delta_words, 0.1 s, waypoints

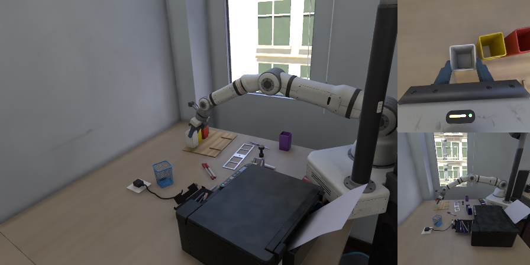R -92 682 1443, -41 86 30, 60 0 80, 49. Base. Camera 785, -4 43 90, 100 9 0

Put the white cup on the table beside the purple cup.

R up 33 near 1 close 4 B500500500
